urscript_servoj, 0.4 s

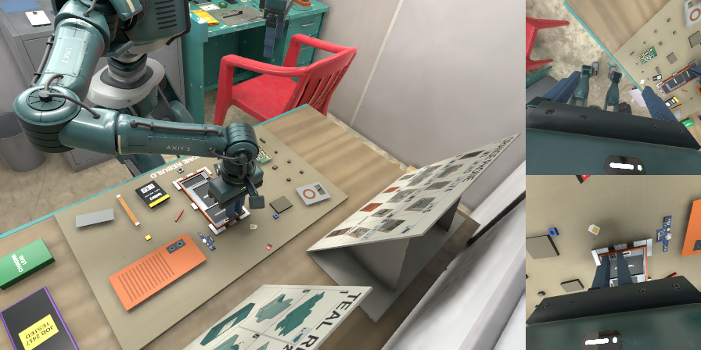R joints 67 71 -77 96 83 -82 58, 439 -409 28, -1 1 -100, -56 -83 -1, 13. L joints 111 6 -86 83 -70 98 -101, 414 -48 273, 0 0 -100, 0 -100 0, 110. Torso joints 405. Base. Camera 543 -834 614, -9 69 -72, 96 25 12
servoj([1.1725, 1.2408, -1.3401, 1.6714, 1.4430, -1.4386, 1.0155]) # right
rq_move(225) # right
servoj([1.9377, 0.0986, -1.5081, 1.4420, -1.2186, 1.7097, -1.7604]) # left
rq_move(0) # left
set_torso([0.405])
set_base([0.000, 0.000, 0.0000])

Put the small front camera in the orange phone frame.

servoj([1.1852, 1.2564, -1.3273, 1.6892, 1.4526, -1.4594, 1.0029]) # right
set_base([0.000, 0.000, 0.0001])
